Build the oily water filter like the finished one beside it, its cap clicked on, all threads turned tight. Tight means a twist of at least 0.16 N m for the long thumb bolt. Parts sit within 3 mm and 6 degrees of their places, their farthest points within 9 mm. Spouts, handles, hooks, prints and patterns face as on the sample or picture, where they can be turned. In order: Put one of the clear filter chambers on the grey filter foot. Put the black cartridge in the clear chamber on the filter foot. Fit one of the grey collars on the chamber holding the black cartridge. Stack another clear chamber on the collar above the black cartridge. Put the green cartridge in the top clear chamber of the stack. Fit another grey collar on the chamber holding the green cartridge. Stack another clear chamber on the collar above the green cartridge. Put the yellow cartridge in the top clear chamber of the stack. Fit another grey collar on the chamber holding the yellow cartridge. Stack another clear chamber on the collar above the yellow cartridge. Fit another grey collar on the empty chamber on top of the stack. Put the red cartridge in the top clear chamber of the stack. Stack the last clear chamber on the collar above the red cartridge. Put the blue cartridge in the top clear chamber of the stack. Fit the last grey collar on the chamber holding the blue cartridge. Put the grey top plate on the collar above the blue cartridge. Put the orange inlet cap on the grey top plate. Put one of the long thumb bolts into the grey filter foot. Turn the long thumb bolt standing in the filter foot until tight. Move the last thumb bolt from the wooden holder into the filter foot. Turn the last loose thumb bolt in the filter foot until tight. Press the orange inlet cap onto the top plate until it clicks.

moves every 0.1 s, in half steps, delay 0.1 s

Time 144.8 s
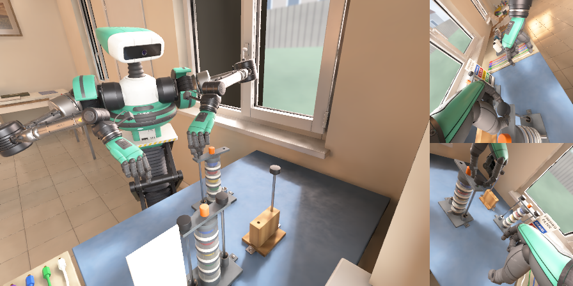C524 R436594396500600499589500455049t515503624i515590625m506544575r490540566l478539559e330562412 L484582417501600500545500589015t515474624i515433625m507455562r490459557l478458551e535529512

L503502500501602501500
L500500500500612500500
L500502500499620501500
L500502500499622501500
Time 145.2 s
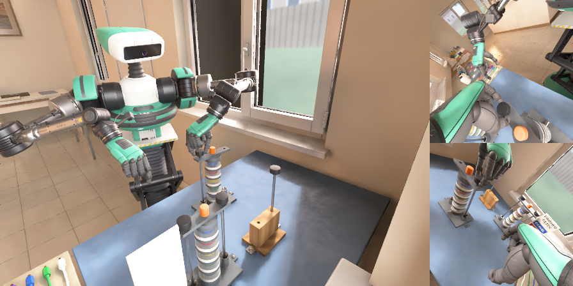C524 R436594396500600499589500455049t515503624i515590625m506544575r490540566l478539559e331563411 L484582417501600500597499526015t515474624i515433625m507455562r490457556l478458551e535539501

L500502500500622500500e456504397
L499502499499624499500e446488398
L499500501499624499500
L499500501499624499500e441484419
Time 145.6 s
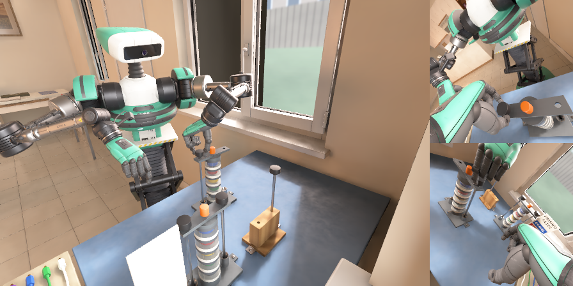C524 R436594396500600499589500455049t515503624i515590625m506544575r490540566l478539559e331563411 L484582417499600499581500442015t515474624i515433625m507455562r490457556l478458551e527540481

L500500500500614497500e442462436
L500500500500596497500e451440461
L501500501500568497500t501488497i502512497e463442477
Lt500499500i500501500
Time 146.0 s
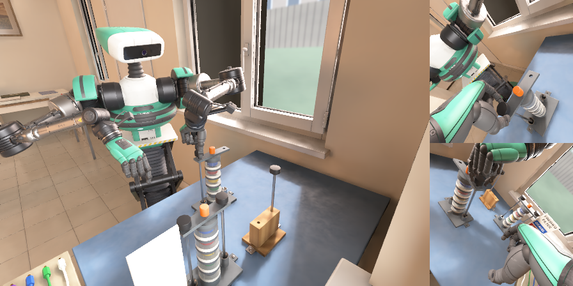C524 R436594396500600499589500455049t515503624i515590625m506544575r490540566l478539559e331562411 L484582417499600500520500402015t515473624i515433625m507455562r490457556l478458551e516533468

Lt500501500i500499500
Lt500501500i500499500
L503500500500486500500t500502500i500499500
L500500500500458500500t500502500i500498500
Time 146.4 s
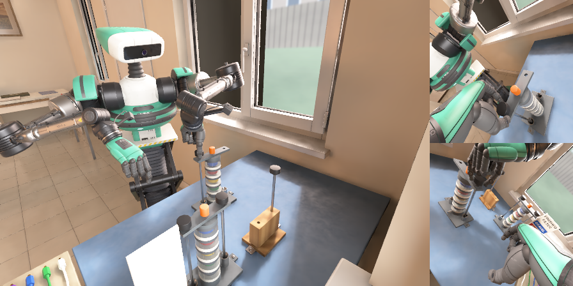C524 R436594396500600499589500455049t515503624i515590625m506544575r490540566l478539559e331563412 L484582417500600500514500401018t515475624i515431626m507455562r490457556l478458551e514529467

L500500500501428499500t500506500i500495500m500501504r500501502l500501501e524498527
L500500500501402499500t500505500m500501506r500502506l500500503
L503498500500386500500t500503500r500501504l500501504e552498564
L501498501500378500500m500500506r500503504l501503504
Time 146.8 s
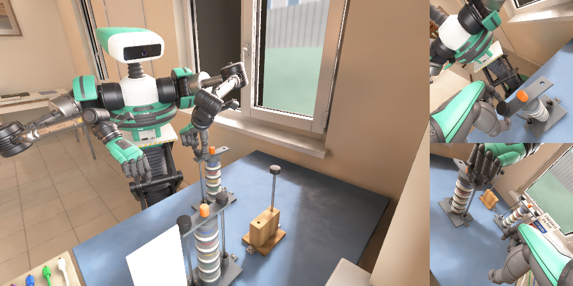C524 R436594396500600500589500455049t515503624i515590625m506544575r490540566l478539559e331563411 L484583417501600500555500417024t515480624i514426626m507456566r490458558l478459552e518530472

Re499500501 L501496501501376501500m500500506r500502504l501502505e556496592
L499496501500378503500m500501505
L500496500499378501500m500500502e541488606
L499498501500378500500m500500501r500499502l500500501
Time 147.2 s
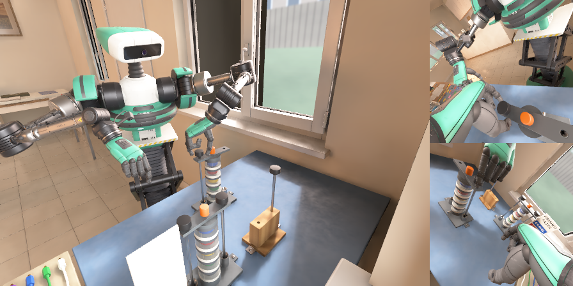C524 R436594396500600499589500455049t515503624i515590625m506544575r490540566l478539559e331563412 L484583417500600501600500498025t515481624i515425626m507457573r490461564l479461558e529529489

L499496501499384501500
L497496500499394501500e510480577
L497496500499404501500
L496496501499412501500
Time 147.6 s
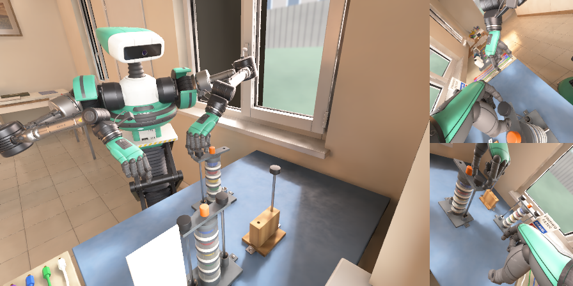C524 R436594396500600500589500455049t515503624i515590625m506544575r490540566l478539559e331563412 L484583417500600501570499571025t515481624i515425626m507456574r490460566l478461559e534526508

L494498503501418501500
L496500501501420501500e497486506
L497500500503414500500e502508485
L501500499503406500500e505520466
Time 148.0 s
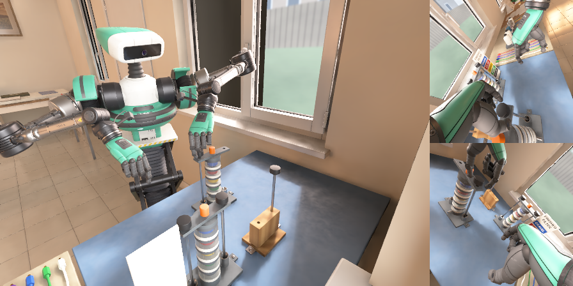C524 R436594396500600499589500455049t515503624i515590625m506544575r490540566l478539559e331563411 L484583417500600500518500598025t515481624i515425626m507456574r490460566l478461559e533521513

L501500499501400499500e493506442
L500500497501390499500
L499500499501382499500e453452400
L500500497504378499500
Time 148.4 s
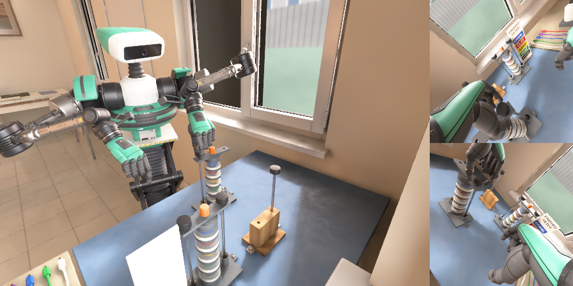C524 R436594396500600499589500455049t515503624i515590625m506544575r490540566l478539559e331563411 L484583417499600500457500590025t515481624i515425626m507456574r490460566l478461559e531521502

L500502500504376499500e429458394
L500502500504376499500e426468403
L501500499504376499500
L500500500504378499500e433488428
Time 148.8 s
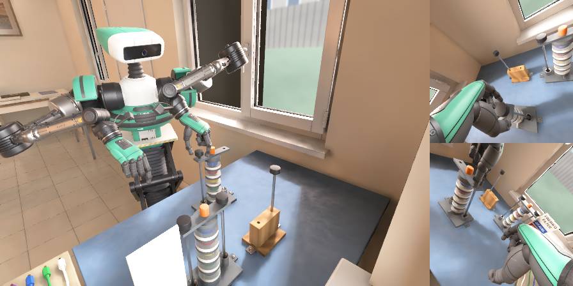C524 R436594396500600499589500455049t515503624i515590625m506544575r490540566l478539559e331563411 L484582417499600499401500515025t515481624i515425626m507456574r490460566l478461559e518513482

L500502503504384499500e429474445
L499498501504402499500e442476463
L499496501503430500500e463488477
L501500501501464501500
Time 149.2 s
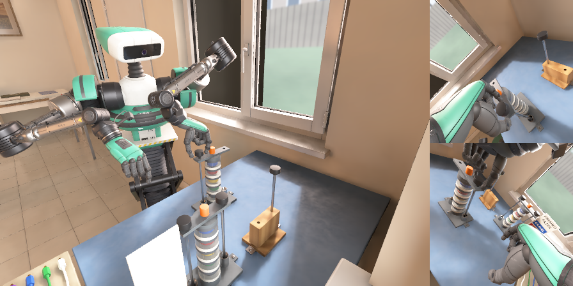C524 R436594396500600499589500455049t515503624i515590625m506544575r490540566l478539559e331562412 L484582417500600500415500448025t515481624i515425626m507456574r490460566l478461559e505509470

L503500500500488500500
L500500500
hold
L499500501500502500500t500496500i500506500
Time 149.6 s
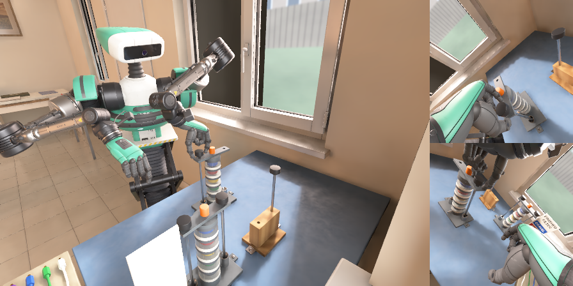C524 R436594396500600499589500455049t515503624i515590625m506544575r490540566l478539559e331563411 L484582417500600500424500435025t515481624i515425626m507456574r490460566l478461559e503509469

Lt500490500i500511500
L501500501500502500500t500489500i501512500
Lt500491500i500507499
L500498500500512500500t501496499i502508498
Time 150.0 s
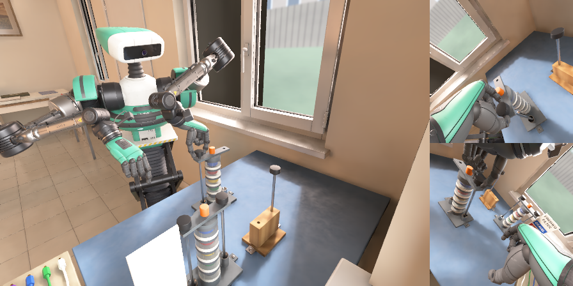C524 R436594396500600499589500455049t515503624i515590625m506544575r490540566l478539559e331563412 L484582417500600500424500436016t515475625i515432626m507456574r490460566l478461559e504509469

L500500500499538501500t502488496i503516495m500500497r500500497l501499498
L500500500499568501500t502480493i504523492e515480529
L499498501499596501500i503521493m500500497r500500497l501499497
L497498503497612500500t502478494i503522493m500500497r500500497
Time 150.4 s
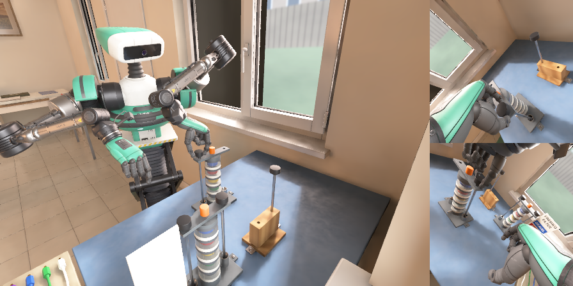C524 R436594396500600500589500455049t515503624i515590625m506544575r490540566l478539559e331563412 L484583417500600500410500457015t515475624i516434625m507456572r490460564l479460558e505507472

L499496501497618500500m500500497l500500498e552490569
L499496501497620500500m500500497r500500497l500500498
L499498501499620501500e569516591
L497498503499620501500i503521493m500500497r500499497l500499498
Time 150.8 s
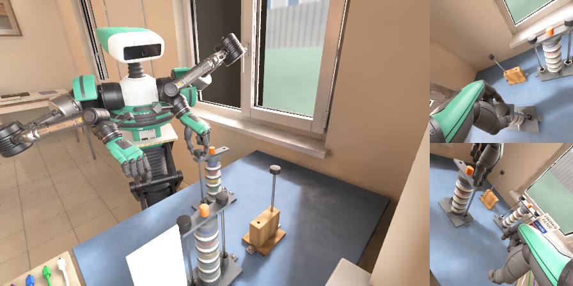C524 R436594396500600500589500455049t515503624i515590625m506544575r490540566l478539559e331563412 L484582417500600500407500537015t515475624i516435626m507456568r490460561l479460555e515505485

L497496503497620503500e578566602
L500498503496616501500
L504498502496606501500t502477493m500499497r500499498l500499498
L503498500499598501500
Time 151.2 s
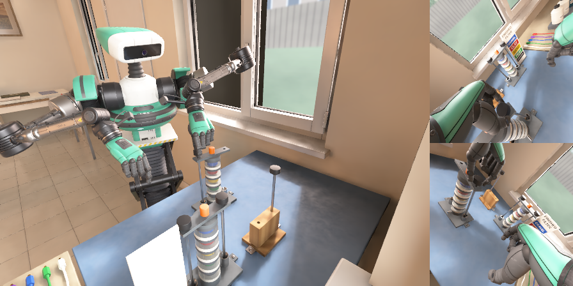C524 R436594396500600499589500455049t515503624i515590625m506544575r490540566l478539559e331563412 L484583417501600500476500597015t515475624i516435626m507456565r490459558l478459553e530516504

L503498497499594501500
L503498497499592501500r499499499e516550515
L504500499500590503500e514558495
L506500500500592503500
